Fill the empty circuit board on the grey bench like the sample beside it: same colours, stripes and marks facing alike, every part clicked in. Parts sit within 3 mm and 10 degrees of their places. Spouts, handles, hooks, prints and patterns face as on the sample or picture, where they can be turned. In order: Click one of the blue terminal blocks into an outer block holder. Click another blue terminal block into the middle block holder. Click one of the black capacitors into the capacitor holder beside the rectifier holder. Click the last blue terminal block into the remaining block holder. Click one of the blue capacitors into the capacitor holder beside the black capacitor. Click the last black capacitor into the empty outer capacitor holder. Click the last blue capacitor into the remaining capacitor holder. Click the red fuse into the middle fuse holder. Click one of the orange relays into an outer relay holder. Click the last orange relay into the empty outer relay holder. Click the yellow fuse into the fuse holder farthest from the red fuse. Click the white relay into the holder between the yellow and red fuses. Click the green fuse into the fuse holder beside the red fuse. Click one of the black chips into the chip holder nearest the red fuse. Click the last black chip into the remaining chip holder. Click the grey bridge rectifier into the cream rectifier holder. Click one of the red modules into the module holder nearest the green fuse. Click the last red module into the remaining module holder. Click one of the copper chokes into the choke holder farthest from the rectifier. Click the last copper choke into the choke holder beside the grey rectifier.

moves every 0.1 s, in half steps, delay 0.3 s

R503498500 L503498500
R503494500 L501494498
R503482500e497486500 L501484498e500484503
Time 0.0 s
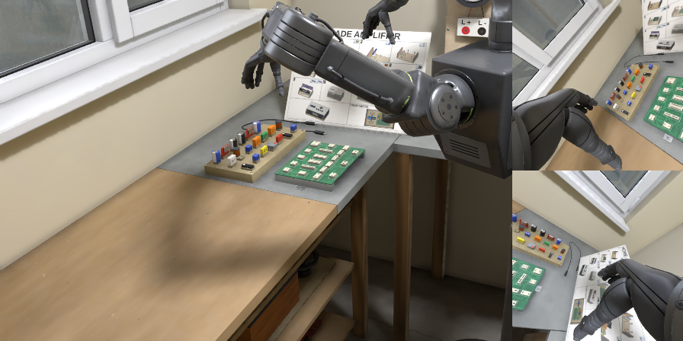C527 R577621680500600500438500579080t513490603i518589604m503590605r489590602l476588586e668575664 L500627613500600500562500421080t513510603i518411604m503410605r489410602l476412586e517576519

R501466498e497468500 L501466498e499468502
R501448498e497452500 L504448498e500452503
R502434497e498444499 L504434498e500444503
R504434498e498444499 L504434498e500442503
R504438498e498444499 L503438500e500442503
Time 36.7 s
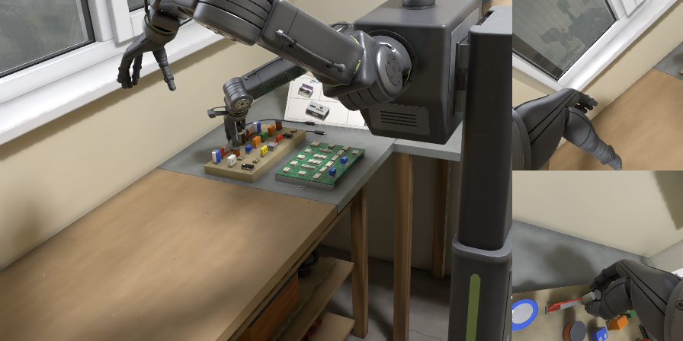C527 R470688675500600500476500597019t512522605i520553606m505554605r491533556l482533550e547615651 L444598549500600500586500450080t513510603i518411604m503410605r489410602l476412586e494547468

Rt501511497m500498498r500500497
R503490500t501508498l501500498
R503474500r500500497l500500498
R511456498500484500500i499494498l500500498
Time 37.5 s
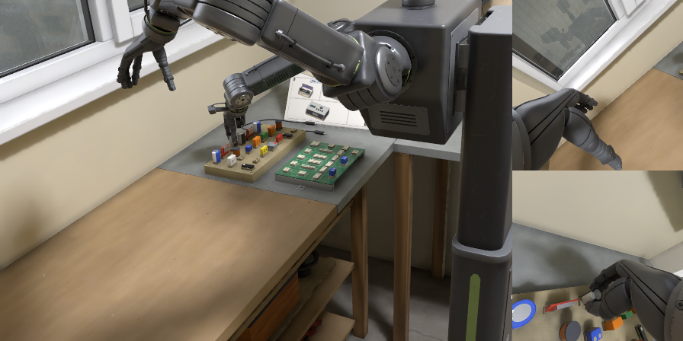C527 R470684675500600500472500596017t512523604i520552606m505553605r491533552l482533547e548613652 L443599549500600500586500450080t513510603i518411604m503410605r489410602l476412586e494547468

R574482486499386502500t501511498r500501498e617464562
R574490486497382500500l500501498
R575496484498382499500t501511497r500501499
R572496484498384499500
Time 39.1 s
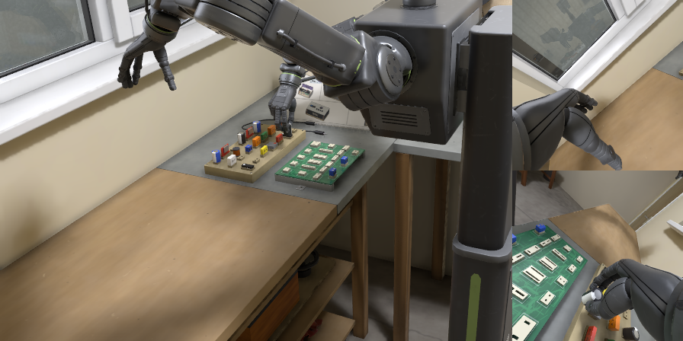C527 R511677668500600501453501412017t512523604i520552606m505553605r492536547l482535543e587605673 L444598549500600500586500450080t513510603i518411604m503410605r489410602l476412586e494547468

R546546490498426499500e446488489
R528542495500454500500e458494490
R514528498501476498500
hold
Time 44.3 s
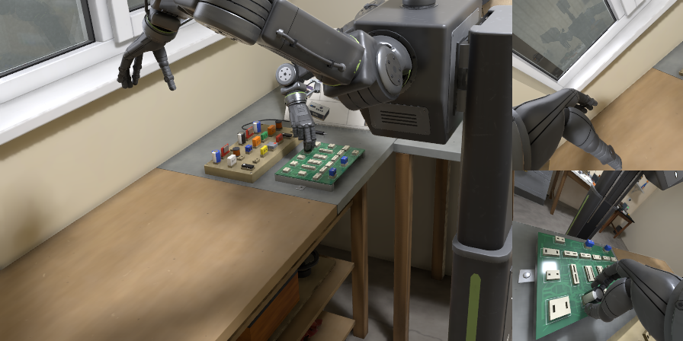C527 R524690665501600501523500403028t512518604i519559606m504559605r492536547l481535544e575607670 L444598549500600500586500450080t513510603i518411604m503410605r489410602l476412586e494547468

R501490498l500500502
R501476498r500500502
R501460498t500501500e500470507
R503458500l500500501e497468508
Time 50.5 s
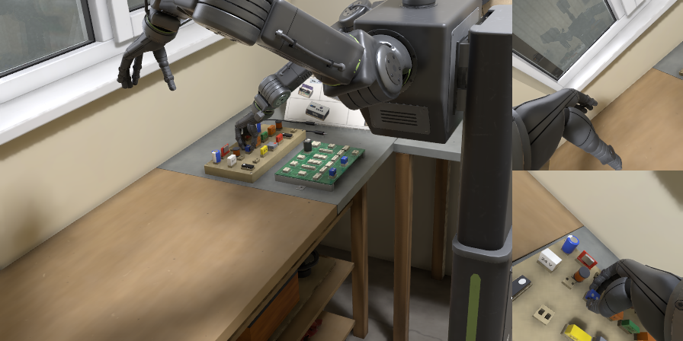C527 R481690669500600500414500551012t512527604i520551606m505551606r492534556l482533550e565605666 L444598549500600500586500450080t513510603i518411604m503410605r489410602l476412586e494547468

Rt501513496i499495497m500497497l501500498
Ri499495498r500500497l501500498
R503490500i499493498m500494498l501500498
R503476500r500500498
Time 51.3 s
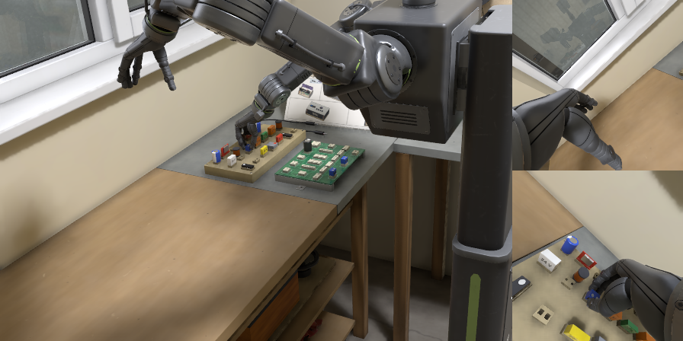C527 R481689669500600500414500551009t512528604i520549606m506550606r492533552l483533547e565605666 L444598549500600500586500450080t513510603i518411604m503410605r489410602l476412586e494547468

R635472477r500500498l500501498
R645488477
R651496476
R651498476t502511497r500501499l500501499
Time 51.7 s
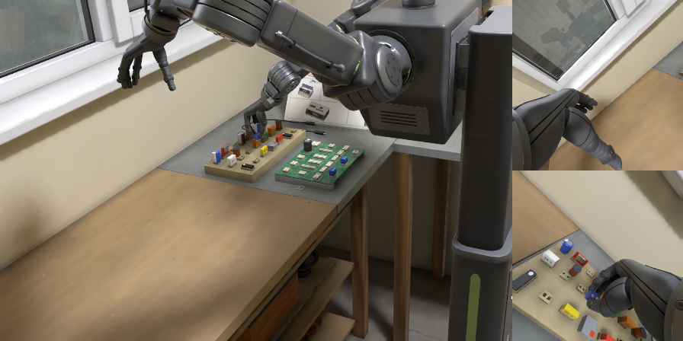C527 R491679667500600501414500551009t512527604i520548606m505549606r492533550l482533545e575598671 L444598549500600500586500450080t513510603i518411604m503410605r489410602l476412586e494547467

R652498474
R652500474
R652500474
R652504474m500495498r500501499
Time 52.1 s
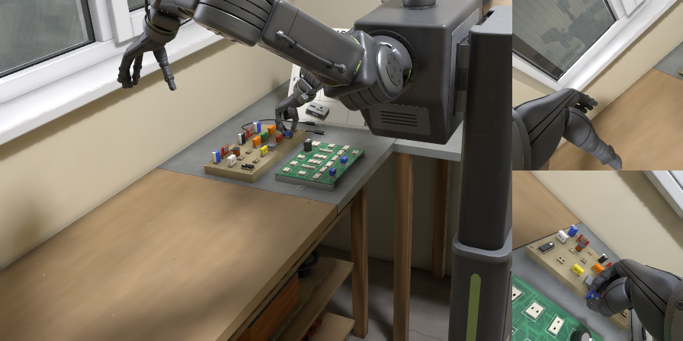C527 R513678664500600500414500551009t512527604i520548606m505549605r492534549l482534544e596598675 L444598549500600500586500450080t513510603i518411604m503410605r489410602l476412586e494547468

R644516476
R633536478
R606550481
R570554488r499501499
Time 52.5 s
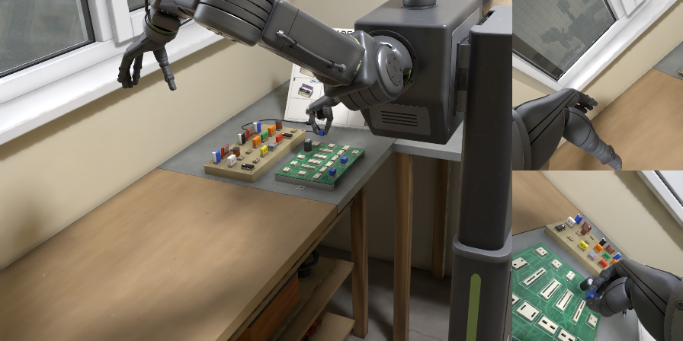C527 R537678660500600500414500551009t513527604i520548606m505549605r492534548l482535543e619597671 L444598549500600500586500450080t513510603i518411604m503410605r489410602l476412586e494547468

R537544492
hold
hold
hold
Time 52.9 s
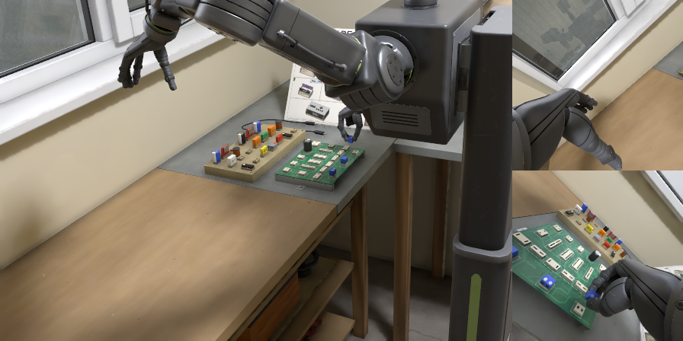C527 R555685657500600500414500551009t513527604i520548606m506549605r492535547l482535543e632596666 L444598549500600500586500450080t513510603i518411604m503410605r489410602l476412586e494547468

hold
hold
hold
R500502500500502500500
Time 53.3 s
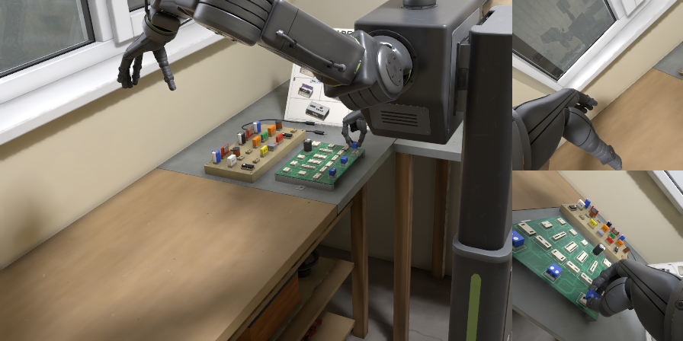C527 R557688656500600500414500551009t513527604i520548606m506549605r491536547l482535543e631596667 L444598549500600500586500450080t513510603i518411604m503410605r489410602l476412586e494547468

R499506502499504502500
R500510500
R500512500
R501514498
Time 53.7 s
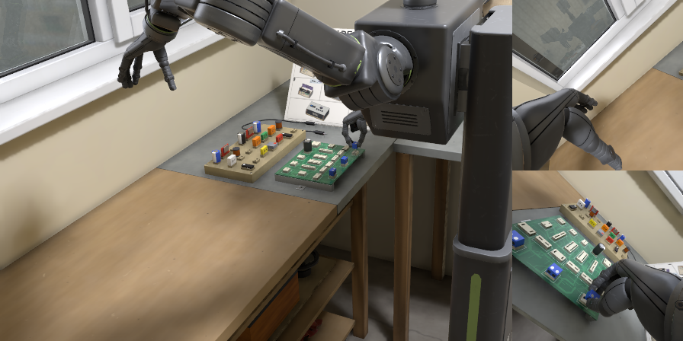C527 R557688656500600500414500552009t513527604i520548606m506549605r491536547l482535543e631596667 L444598549500600500586500450080t513510603i518411604m503410605r489410602l476412586e494547468

R501514498
hold
hold
hold
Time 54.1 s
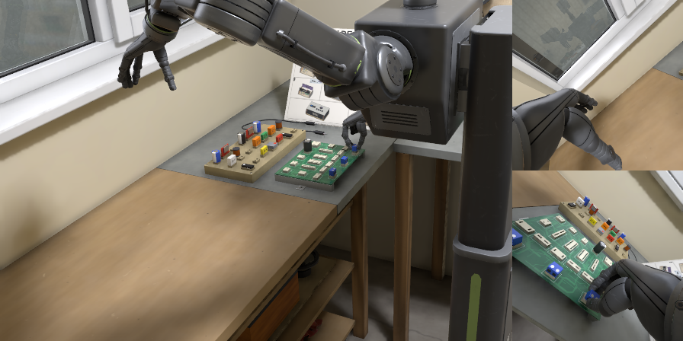C527 R556690657500600499415500553009t513527604i520548606m506549605r491536547l482535543e630597667 L444598549500600500586500450080t513510603i518411604m503410605r489410602l476412586e494547468

hold
R501508498t503519493i498491496m499492496r500500501
R501514498t504528487i497486494m499487493
R501520498t504530486i497485494
R501524498m499487493r500501500
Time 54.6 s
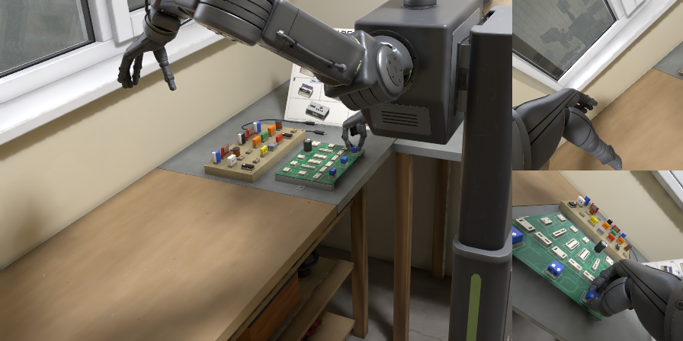C527 R556691657500600499415500553009t513527604i520548606m506549605r491536547l482535543e629598668 L444598549500600500586500450080t513510603i518411604m503410605r489410602l476412586e494547468

R501524498
Ri495486494
R501512498
R501500498
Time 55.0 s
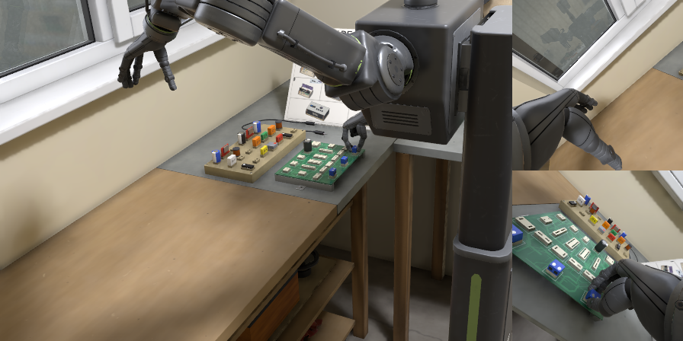C527 R556692657499600500415499553007t513528604i522547605m507548604r491536548l482535543e628598668 L444598549500600500586500450080t513510603i518411604m503410605r489410602l476412586e494547468

R501498498
hold
R501500498
hold
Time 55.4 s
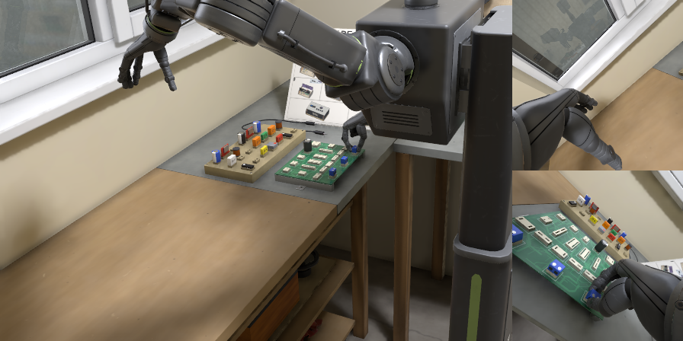C527 R556692657499600500415500553007t513528604i520548605m508548604r491536548l482535543e628598668 L444599549500600500586500450080t513510603i518411604m503410605r489410602l476412586e494547468

hold
hold
R501498498
hold
hold
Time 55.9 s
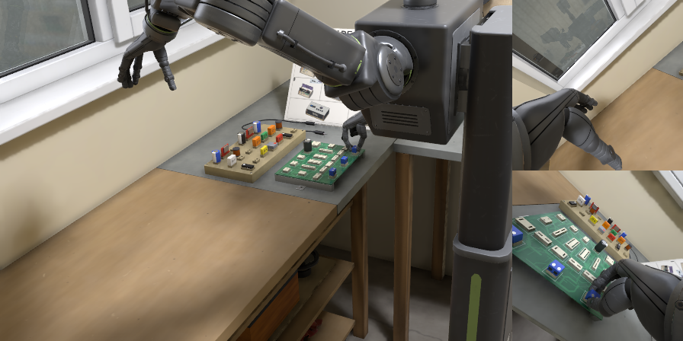C527 R556692657500600499415500553007t513528604i520548606m508548604r491536548l482535543e628598668 L444598549500600500586500450080t513510603i518411604m503410605r489410602l476412586e494547468

R501500498
Rt502518493i498491496m497492496
Rt500503499i500498499m499499499
Rt500499500i500501500m501501500
Rt500499500i500501500m501501500
Rt500498500i500502500m501502500
Rt500498500i500502500m501502500
Rt500493500i500509500m500507500r500499502l500500501
Rt500490500i501512500m499511500r500499503l501498503
Rt500493500i500510500r500498505l500498504
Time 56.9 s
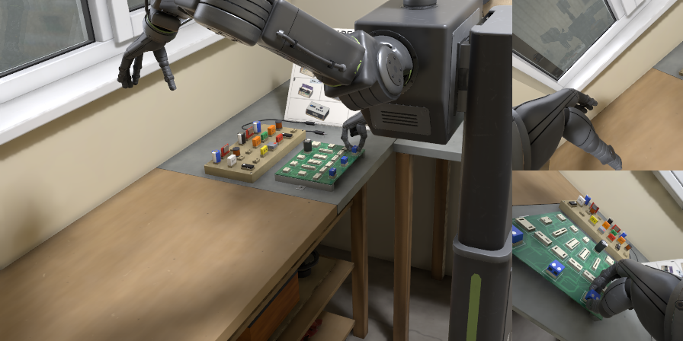C527 R556692657500600499415500553012t513526604i520550606m508551605r491536548l482535543e629598668 L444598549500600500586500450080t513510603i518411604m503410605r489410602l476412586e494547468

Rm498505500r500500503l500499503
Rm498502500r500500503
Rr500500502l501500501
R500494500l501500501
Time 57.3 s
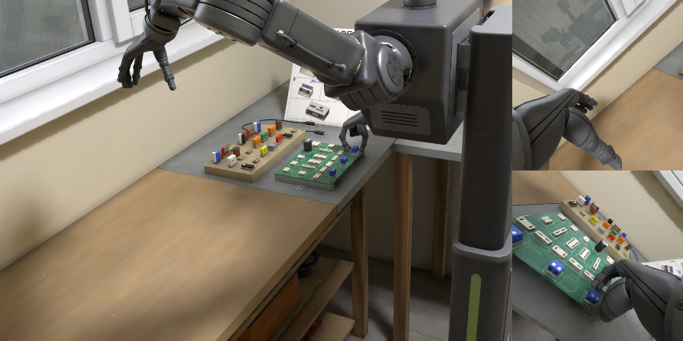C527 R556692657500600499415500553031t512517604i521561606m508560605r492535551l482533546e629598668 L444598549500600500586500450080t513510603i518411604m503410605r489410602l476412586e494547468

R500482500m499500500r500500501l500500501
R491464499r500500501l500500501
R468442497500502500500l500500502
R436432497500506500500
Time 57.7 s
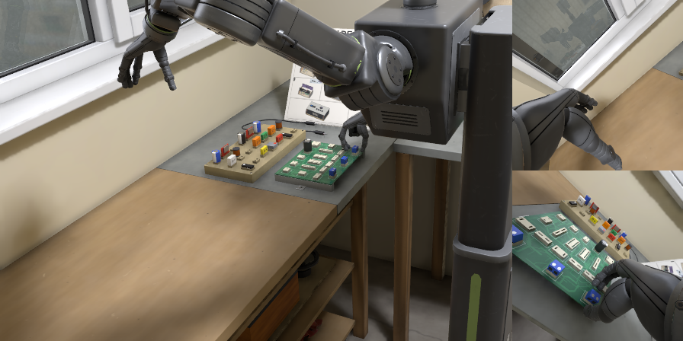C527 R556692657500600499415500553033t512516604i520562606m506562605r492535554l482533548e629598668 L444598549500600500586500450080t513510603i518411604m503410605r489410602l476412586e494547468

R403442496500508500500r500499501
R381460495500510500500
R370480494500510500500
R364490495500510500500e358520528
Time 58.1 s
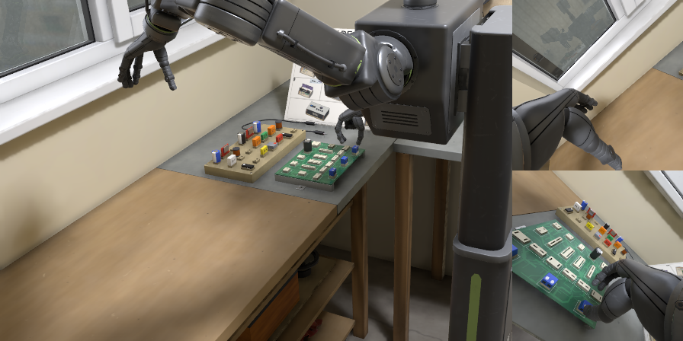C527 R552684657500600499416500554033t512516604i520562606m505562605r492535555l482533550e629597667 L444598549500600500586500450080t513510603i518411604m503410605r489410602l476412586e494547468

R363494494500510500500e355518518
R363496494502510501500e355514508
R363496494502510501500
R363498494502510501500
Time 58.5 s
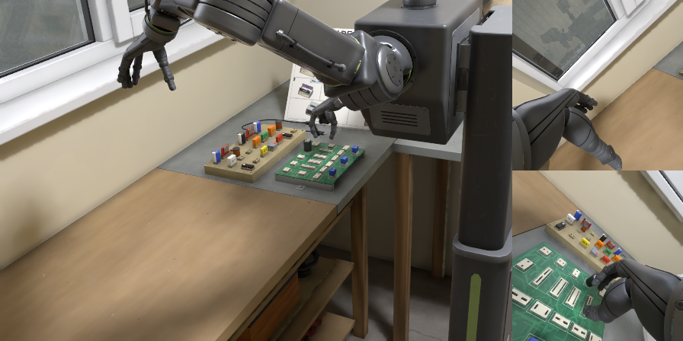C527 R533680657500600499419501558033t512516604i520562606m505562605r492534555l482533550e612600673 L444598549500600500586500450080t513510603i518411604m503410605r489410602l476412586e494547468

R363496494502512501500
R363498494502512501500e368510469
R363498494502510501500
R361498496502510501500
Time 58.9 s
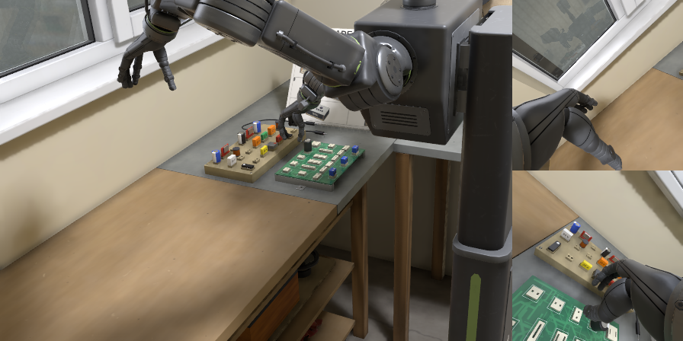C527 R511680656500600499422501563033t512516604i520562606m505562605r492534555l482533550e590602674 L444598549500600500586500450080t513510603i518411604m503410605r489410602l476412586e494547468

R363498494502510501500
R364498495500512503500
R369498496500510503500e386516425
R382498498500510503500
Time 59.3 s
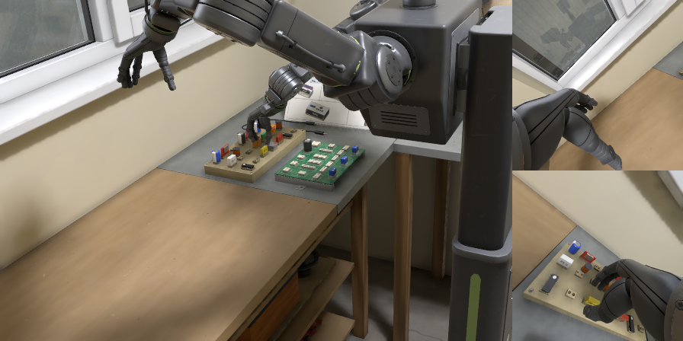C527 R488680656501600500426501567033t512516604i520562606m505562605r492534555l482533550e569604668 L444598549500600500586500450080t513510603i518411604m503410605r489410602l476412586e494547468

R406498498
R437498500502506501500
R466498500
hold
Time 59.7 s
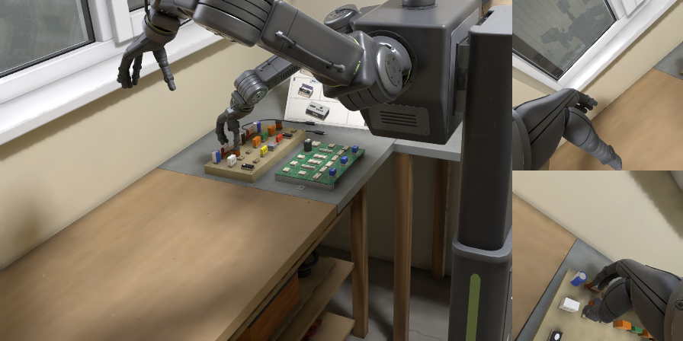C527 R467680655501600499430501572033t512516604i520562606m505562605r492534555l482533550e552606658 L444598549500600500586500450080t513510603i518411604m503410605r489410602l476412586e494547468

hold
hold
hold
hold
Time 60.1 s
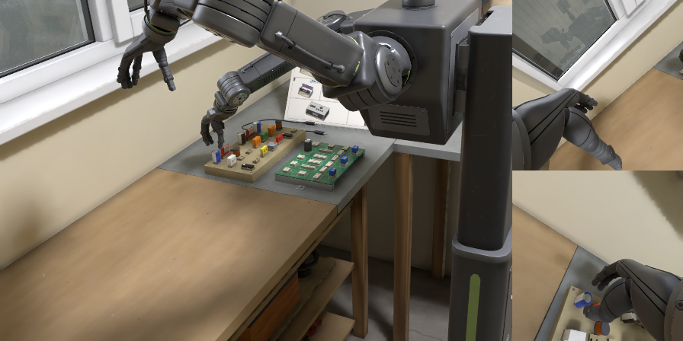C527 R458679655501600500432501573033t512516604i520562606m505562605r492534555l482533550e545608651 L444598549500600500586500450080t513510603i518411604m503410605r489410602l476412586e494547467

hold
hold
R506500502
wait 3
R503510500500498500500
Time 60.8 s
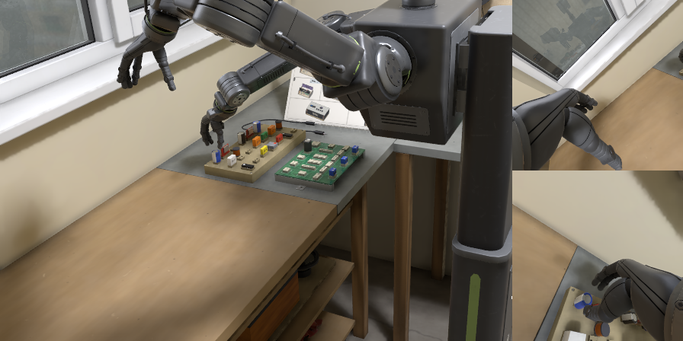C527 R458679656500600500432500573033t512516604i520562606m505562605r492534555l482533550e545608651 L444598549500600500586500450080t513510603i518411604m503410605r489410602l476412586e494547467

R503520500
R503532500500496500500
R503536500
R503534500
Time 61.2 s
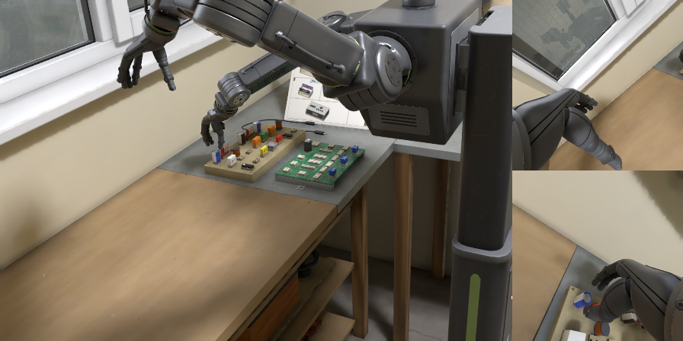C527 R459680656500600500432500573033t512516604i520562606m505562605r492534555l482533550e545608652 L444598549500600500586500450080t513510603i518411604m503410605r489410602l476412586e494547467

R503526500
R503516500
hold
hold
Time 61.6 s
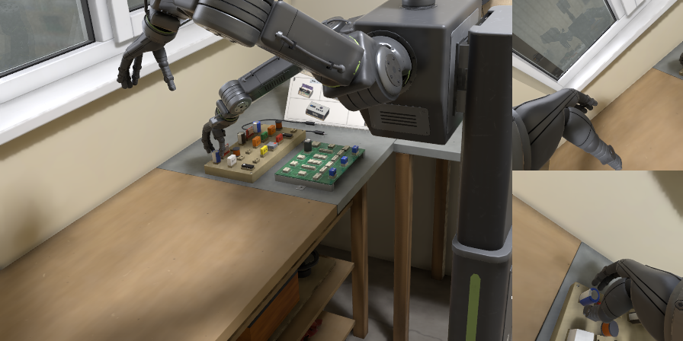C527 R459686656501600500431500572033t512516604i520562606m505562605r492534555l482533550e544611650 L444598549500600500586500450080t513510603i518411604m503410605r489410602l476412586e494547467

hold
hold
Rt500505500i500494499m500496500
hold
Rt500505500i500494500m500496500
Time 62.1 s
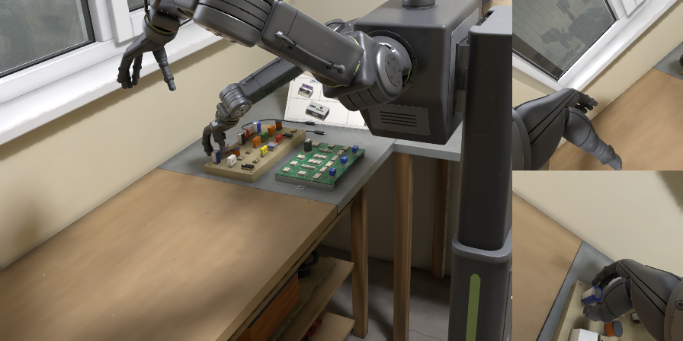C527 R458688656500600500431500572033t512516604i520562606m505562605r492534555l482533550e544613649 L444598549500600500586500450080t513510603i518411604m503410605r489410602l476412586e494547467

Rt500504500i500496500m500496500
Rt500504500i500496500m500496500
Rt500504500i500495500m500496500
Rt500499500i499500500m500496500
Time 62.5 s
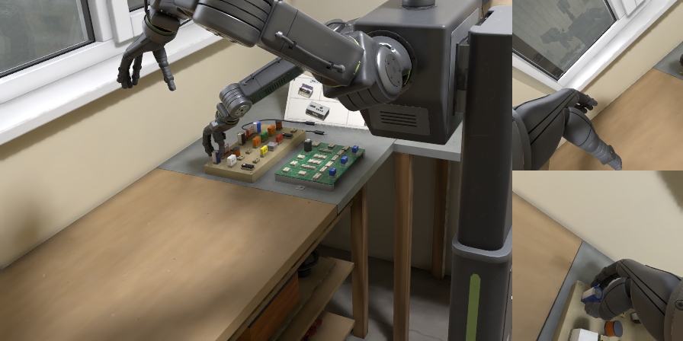C527 R458688656500600500431500572023t513521604i520556605m505558605r492534555l482533550e544613649 L444598549500600500586500450080t513510603i518411604m503410605r489410602l476412586e494547467

Rt500501500i500499500m501500500
Rt501506498i499497499m500499499r500500499l500500499
Rt501511498i499495499m500497499r500500497l501500498
R504490501t501508498i499496499
